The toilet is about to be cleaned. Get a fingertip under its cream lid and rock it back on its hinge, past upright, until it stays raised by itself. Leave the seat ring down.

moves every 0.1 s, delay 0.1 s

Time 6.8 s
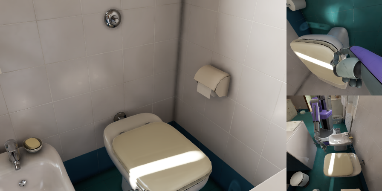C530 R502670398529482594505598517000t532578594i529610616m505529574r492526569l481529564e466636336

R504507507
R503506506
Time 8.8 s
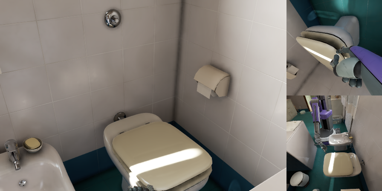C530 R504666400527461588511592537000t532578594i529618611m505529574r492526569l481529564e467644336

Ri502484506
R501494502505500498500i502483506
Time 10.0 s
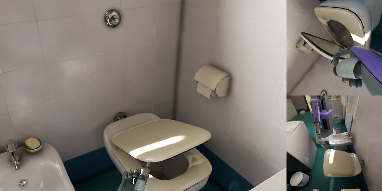C530 R500648402518430569518571568000t532578594i529599619m505529574r492526569l481529564e466647338

R492457523509495497500i501502500
R491457528507495498500i501504499
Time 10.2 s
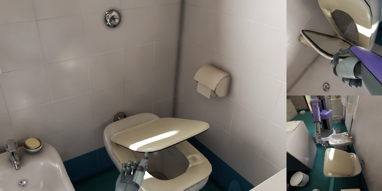C530 R498640404514425565518566573000t532578594i529599619m505529574r492526569l481529564e466644341

R490457531504495499500i501506499
R488458535501494499500i500507498
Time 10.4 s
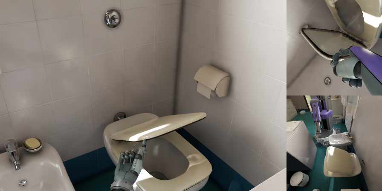C530 R496632409512422562516563576000t532578594i529600619m505529574r492526569l481529564e466639346

R486457537499494500500i500507498
R484458540497494500500i499508497
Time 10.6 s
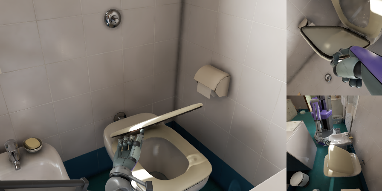C530 R495627414510422562514562577000t532578594i530603618m505529574r492526569l481529564e465633351

R482460542495493501500
R481463544493493501500i498505498
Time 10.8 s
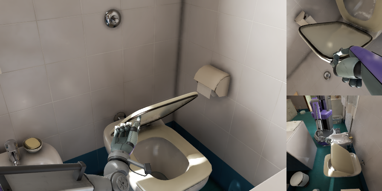C530 R491617423507423564510564576000t532578594i531607617m505529574r492526569l481529564e464625356

R480465545491493501500i497504498
R478467546491493500500
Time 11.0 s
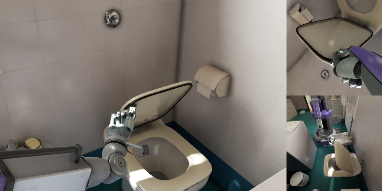C530 R488610432505427568507568573000t532578594i531610616m505529574r492526569l481529564e463617362

R477470545491493500500
R477475545491493500500
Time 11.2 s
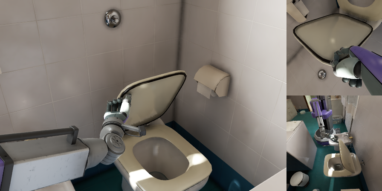C530 R485605439503431572504572569000t532578594i530612615m505529574r492526569l481529564e462608369

R476478545490493500500i498500500
R476481545490494500500
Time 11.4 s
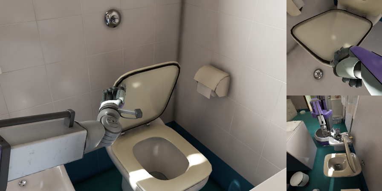C530 R479599451499437577500577563000t532578594i529613614m505529574r492526569l481529564e460601376

R477485542492494500500
R478489540493495500500
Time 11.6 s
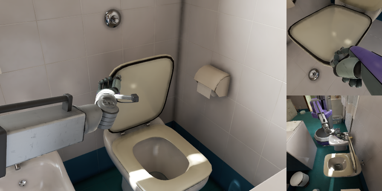C530 R474596460495442582498582558000t532578594i529613614m505529574r492526569l481529564e458595384

R479493537494495500500i499499501
R481495533495496500500i499499501
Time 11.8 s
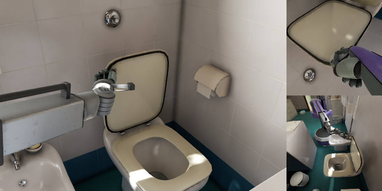C530 R470594468492446584496584553000t532578594i528613614m505529574r492526569l481529564e457591391

R483497529497497500500i499498501
R486498524497498500500i501498501
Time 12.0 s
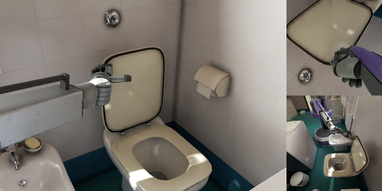C530 R466593474490449585495586551000t532578594i528613615m505529574r492526569l481529564e455589397

R489499518497498500500
R493499512
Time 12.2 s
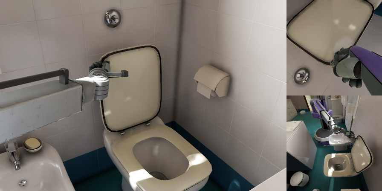C530 R463593481489451586494587549000t532578594i527611615m505529574r492526569l481529564e453588402

R496499505
hold
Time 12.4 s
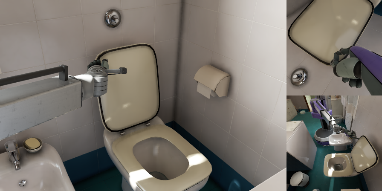C530 R461593484488453587493588547000t532578594i529610616m505529574r492526569l481529564e452587405

R500499499
hold
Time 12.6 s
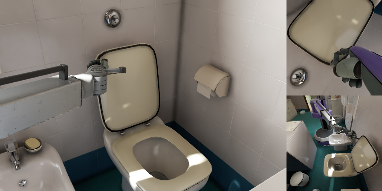C530 R461593484488453587493588547000t532578594i529610616m505529574r492526569l481529564e452587405

R501499497
R501499489
R502499479
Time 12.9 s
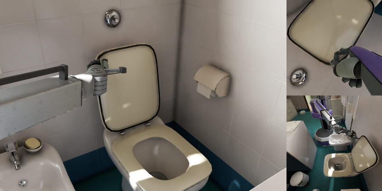C530 R461593484488453587493588547000t532578594i529610616m505529574r492526569l481529564e452587405

R502499467
R503499458
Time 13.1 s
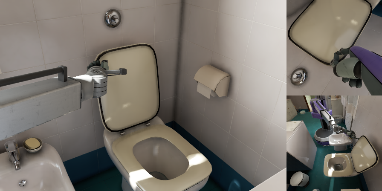C530 R461593480488453587493588547000t532578594i529610616m505529574r492526569l481529564e453587402

R504499451
R505498451
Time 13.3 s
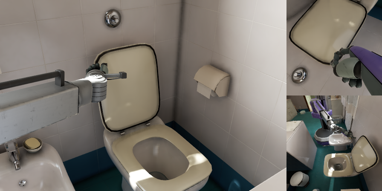C530 R462593472488453587493588547000t532578594i529610616m505529574r492526569l481529564e452587394

R504498458
R502498468
